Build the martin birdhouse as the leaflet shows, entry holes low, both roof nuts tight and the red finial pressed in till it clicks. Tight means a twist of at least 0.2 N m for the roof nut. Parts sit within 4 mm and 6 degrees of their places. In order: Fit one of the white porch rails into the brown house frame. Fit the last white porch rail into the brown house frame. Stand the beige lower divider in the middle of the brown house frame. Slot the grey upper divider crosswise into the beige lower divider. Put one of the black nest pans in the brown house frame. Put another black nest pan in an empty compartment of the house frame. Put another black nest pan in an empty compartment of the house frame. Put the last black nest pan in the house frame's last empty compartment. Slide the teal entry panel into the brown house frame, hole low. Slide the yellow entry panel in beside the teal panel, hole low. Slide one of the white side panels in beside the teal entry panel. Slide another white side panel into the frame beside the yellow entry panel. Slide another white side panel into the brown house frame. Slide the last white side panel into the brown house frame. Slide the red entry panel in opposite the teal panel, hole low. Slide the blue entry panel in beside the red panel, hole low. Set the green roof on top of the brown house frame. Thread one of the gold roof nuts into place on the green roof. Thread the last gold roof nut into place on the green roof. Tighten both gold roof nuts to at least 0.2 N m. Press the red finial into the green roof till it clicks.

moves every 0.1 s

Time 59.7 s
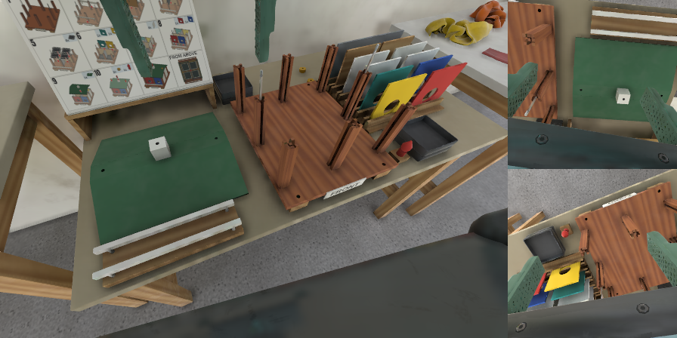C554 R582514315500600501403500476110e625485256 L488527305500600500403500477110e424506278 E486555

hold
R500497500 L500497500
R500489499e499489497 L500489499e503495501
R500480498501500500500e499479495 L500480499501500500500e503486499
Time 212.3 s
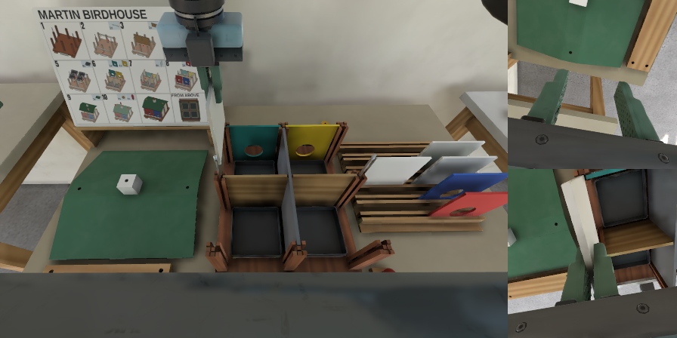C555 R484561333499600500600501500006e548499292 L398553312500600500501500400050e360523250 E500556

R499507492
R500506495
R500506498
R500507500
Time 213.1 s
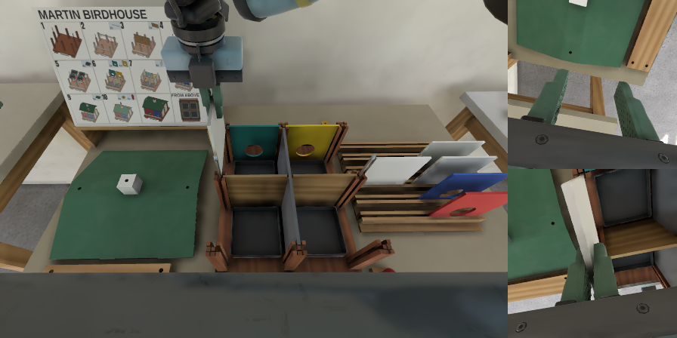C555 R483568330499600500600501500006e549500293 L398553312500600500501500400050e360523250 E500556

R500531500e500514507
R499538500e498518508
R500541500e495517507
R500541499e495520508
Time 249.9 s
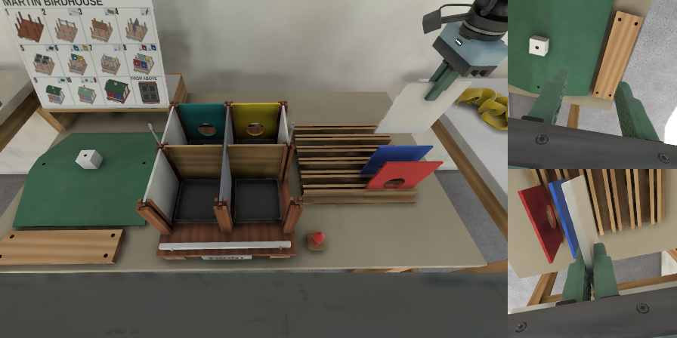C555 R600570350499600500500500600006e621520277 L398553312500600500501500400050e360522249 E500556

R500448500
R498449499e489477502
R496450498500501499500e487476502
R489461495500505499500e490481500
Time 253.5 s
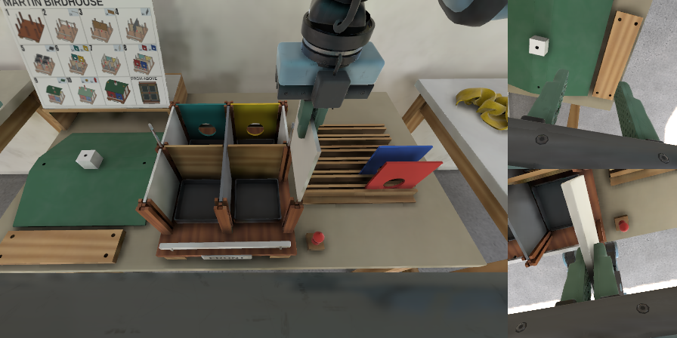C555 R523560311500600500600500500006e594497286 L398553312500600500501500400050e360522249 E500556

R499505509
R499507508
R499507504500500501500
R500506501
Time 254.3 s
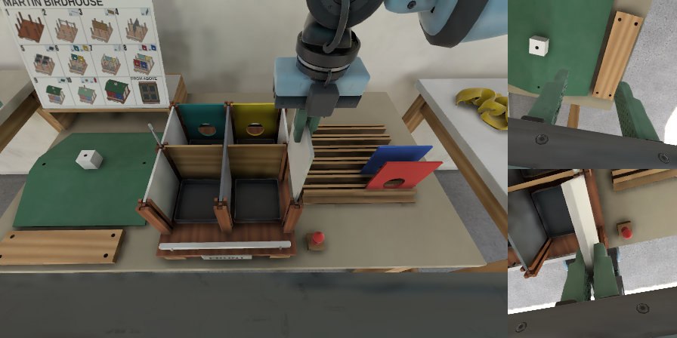C555 R522567314500600500600500500006e593501288 L398553312500600500501500400050e360522249 E500556

R500522500e498506504
R500531500e498512507
R499537499e497516509
R499542499e496518510
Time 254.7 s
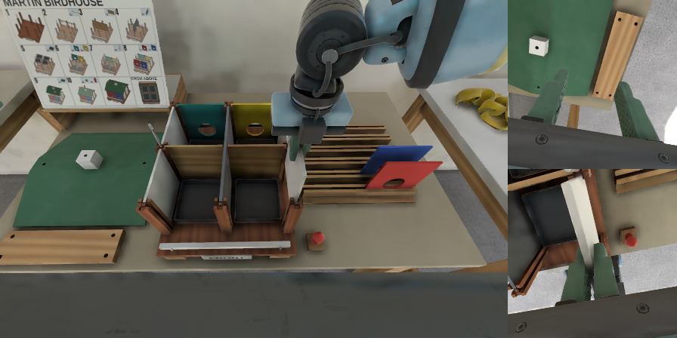C555 R522582314500600500600500500006e592506291 L398553312500600500501500400050e360522249 E500556

R499542500e495519510
R500539499e495519509
R500535499e496519508
R499527499e495513506
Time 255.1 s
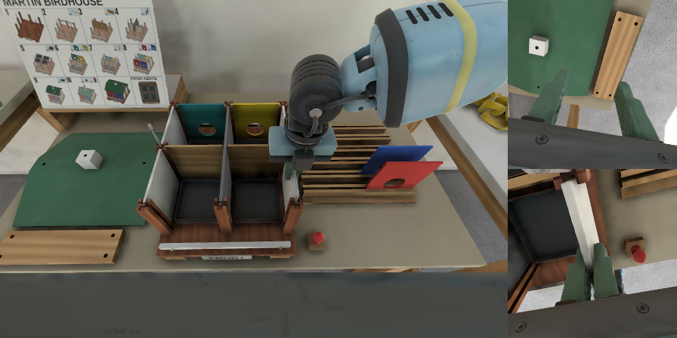C555 R522599314500600500600500499006e591514295 L398553312500600500501500400050e360522249 E500556

R499519499
R499510499
hold
R499500499500499501500
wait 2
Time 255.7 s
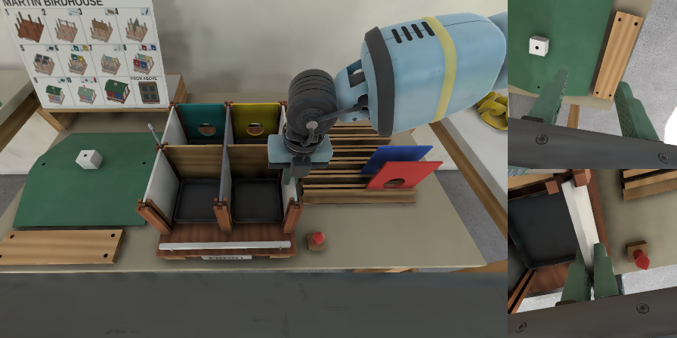C555 R522602314500600500600500500006e589516296 L398553312500600500501500400050e360522249 E500556

R499500499500500500525
hold
hold
hold
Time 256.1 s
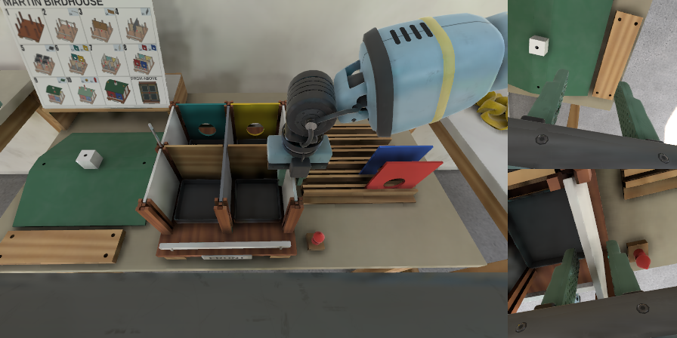C555 R522603314500600500600500500031e589516296 L398553312500600500501500400050e360522249 E500556

R501497500
R501485500
R500471501
R501459501
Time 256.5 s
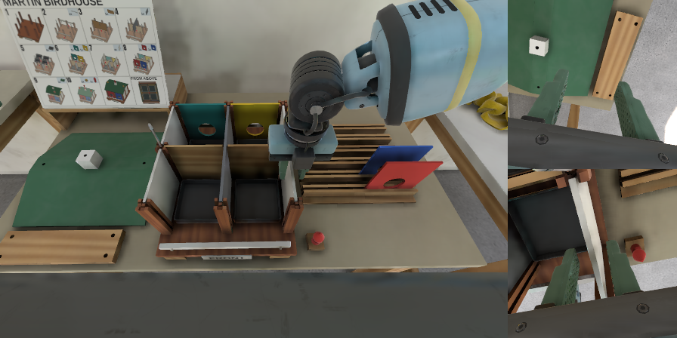C555 R522594314500600500600500500031e591513295 L398553312500600500501500400050e360522249 E500556

R504454501
R513460502500497500500
R522471504499494500500e519488486
R521484504499489500500
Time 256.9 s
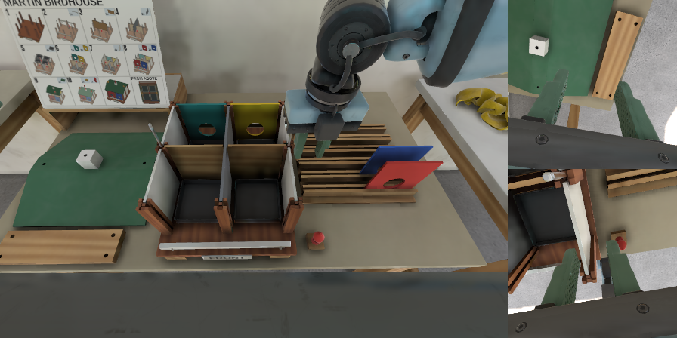C555 R529578315499600500600501507031e597506289 L398553312500600500501500400050e360522249 E500556

R517495503500485500500
R520500503500482500500
R526500505500482499500
R530500505500482499500
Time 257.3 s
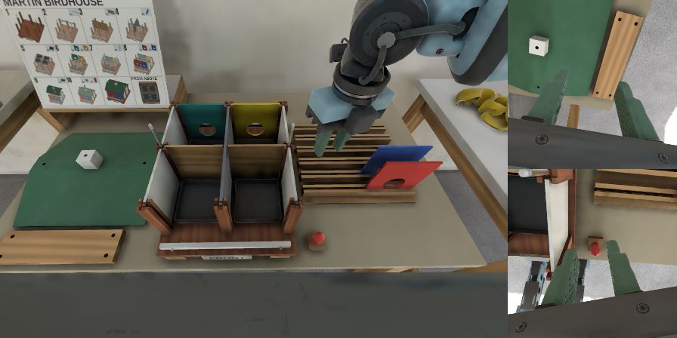C555 R539577316500600500594501533031e606508285 L398553312500600500501500400050e360522249 E500556

R530500505500482500500
R530500505500482500500
R530500505500482500500
R531500505500482500500e520506485
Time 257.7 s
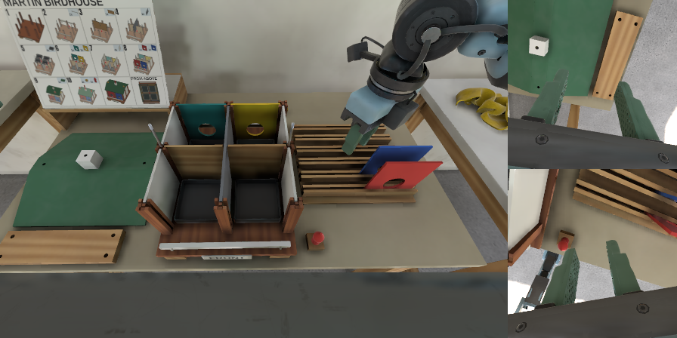C555 R551577318499600500583501555031e616513279 L398553312500600500501500400050e360522249 E500556

R531500505500482500500e518505485
R530500505501482499500
R530500505501482499500
R531500506500482500500
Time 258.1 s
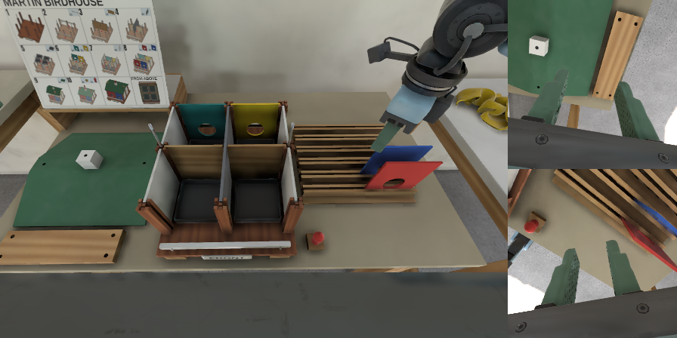C555 R566577320499600500562500578031e624516272 L398553312500600500501500400050e360522249 E500556

R531500505499482500500
R531500505500482499500
R530500505500482499500
R530500505500482500500e511504486
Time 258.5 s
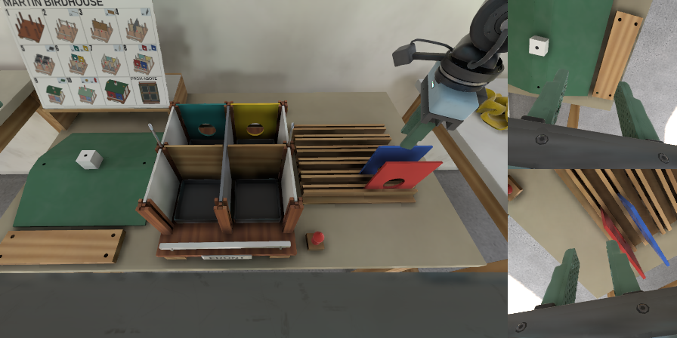C555 R579578322499600500538501592031e630520266 L398553312500600500501500400050e360522249 E500556

R530500505500481500500
R526500505500482500500
R521501504500482500500
R517501503500483499500
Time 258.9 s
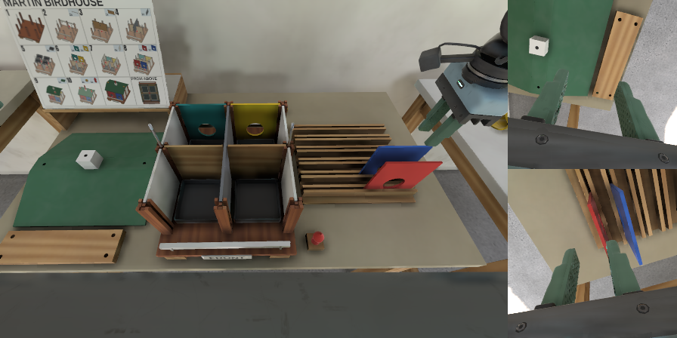C555 R590578324499600500511500599031e633522261 L398553312500600500501500400050e360522249 E500556

R517505502500485499500
R519519503500491500500
R520533503500497500500
R513536502
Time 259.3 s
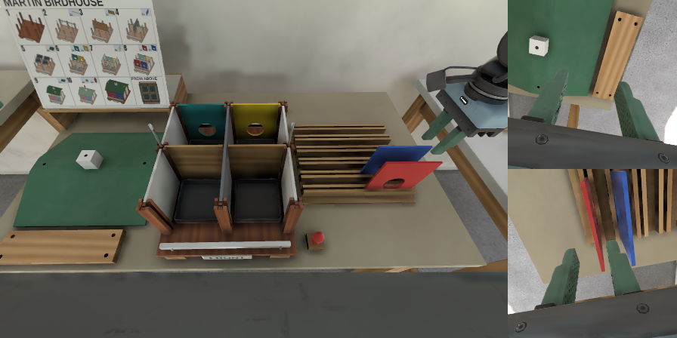C555 R598588325499600499500501600031e636526259 L398553312500600500501500400050e360522249 E500556

R504531501e501508501
R499517500e500503502
R499505500e501500500
Re500499500
